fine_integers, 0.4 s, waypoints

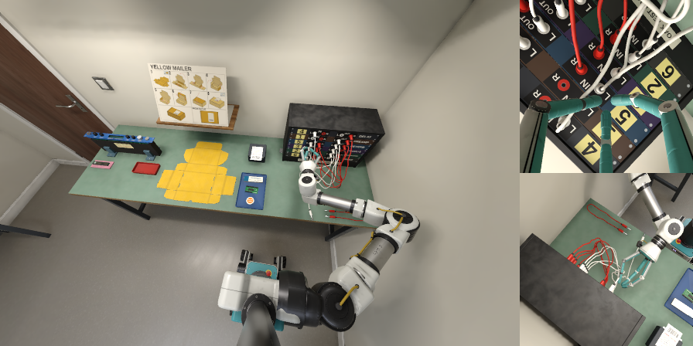R 742 -175 1049, 96 -6 -29, -3 95 -32, 15, tips 0 -14 200, 12 7 200, -12 6 200. Base. Camera 76 2 1860, 50 8 -86, 16 -99 -1
74195,-17454,104919,-2534,18560,-2777,1522,0,-1401,19962,1247,714,19959,-1203,645,19970,0,0,0

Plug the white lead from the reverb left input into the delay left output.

71001,-13824,104612,2779,21441,28,1588,0,-1425,19968,1240,729,19989,-1227,642,19978,-32,-14,-3
